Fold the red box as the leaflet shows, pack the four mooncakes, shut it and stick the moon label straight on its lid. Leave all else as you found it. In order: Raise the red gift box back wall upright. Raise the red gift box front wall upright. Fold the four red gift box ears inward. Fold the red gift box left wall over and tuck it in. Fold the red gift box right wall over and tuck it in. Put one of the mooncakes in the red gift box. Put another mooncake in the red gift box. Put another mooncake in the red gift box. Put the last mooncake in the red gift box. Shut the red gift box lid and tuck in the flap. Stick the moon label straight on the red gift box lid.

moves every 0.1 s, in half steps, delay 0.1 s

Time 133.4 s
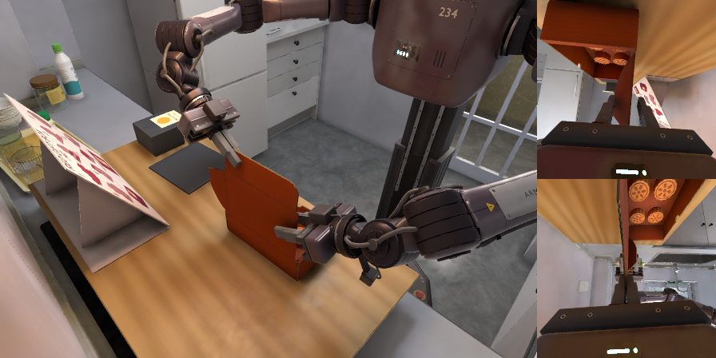C540 R486598376558553438567513573002e484556486 L507621356435547560432500426032e622580346

R511506511465500533500
R510510513456500541500
R513512516450502544500
R513516516449502545500 L501498504
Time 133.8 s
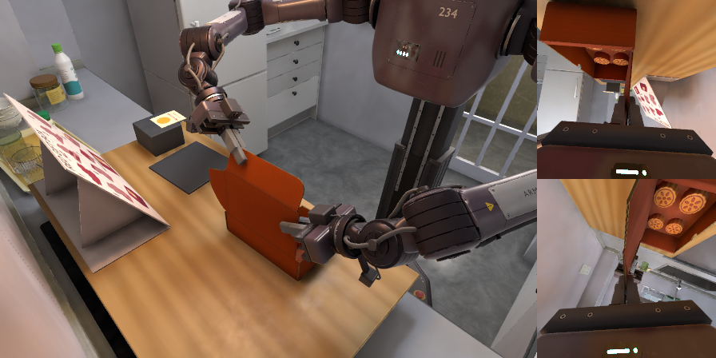C540 R488599379543544421556555562002e486564506 L507621356435548560432499427006e621580346

R510518513448502547500e518518561
R510520510449502548500
R508522508449502548500
R506524506449500548500
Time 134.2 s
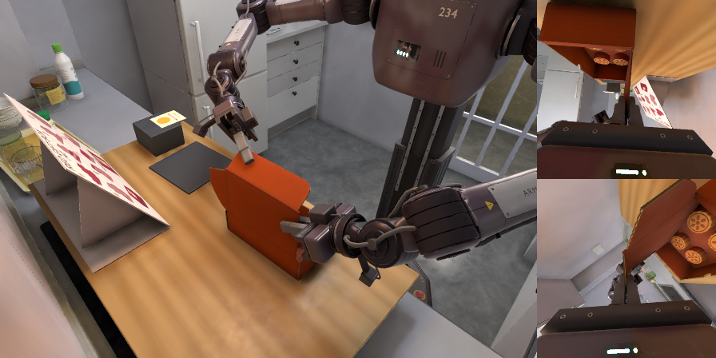C540 R491603381531522408529590532002e490568518 L507621356436548560432500427006e621580346

R504524504449500548500
R504524501449502545500
R503526500450502547500 L501498501501498501500
R500524497449502548500
